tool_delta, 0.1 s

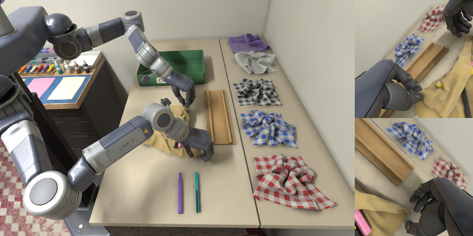R 30 611 457, 0 100 0, 99 0 14, 28, tips 11 23 124, 21 73 126, 4 59 125, -13 60 122, -28 62 109. L -2 568 666, 16 98 -6, -92 17 35, 0, tips 17 -40 125, 23 -53 127, 8 -50 126, -12 -47 122, -27 -49 109. Base. Camera 641, -5 70 72, 100 7 0

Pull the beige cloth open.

R493499492500500500499t500500500i500499500m500500500r501500500l500500500 L500500500500500500501t504460477i496525487m497511494r500499499l500500500
